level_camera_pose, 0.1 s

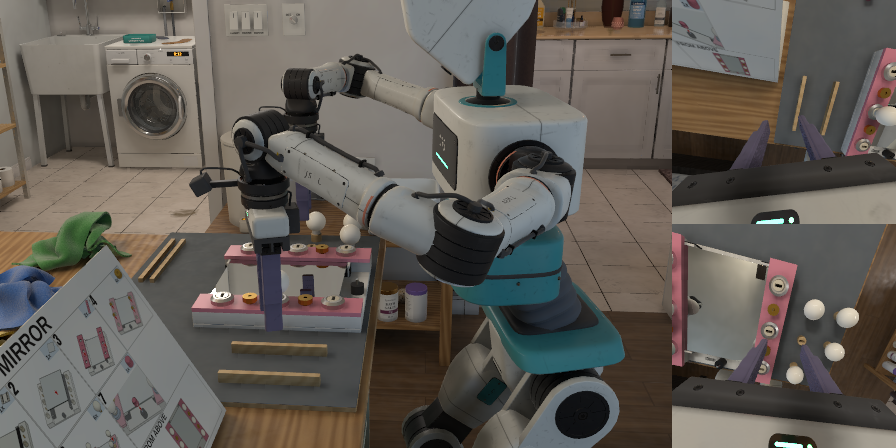R -77 520 1490, -1 100 -1, 2 1 100, 62. L -104 496 977, 0 100 0, -20 0 98, 54. Base. Camera 651, -1 35 94, 100 2 0
R481630623499600499502501600062 L474624494500600500480500598054 B500500500

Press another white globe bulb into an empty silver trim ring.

R483631636500600500495500600062
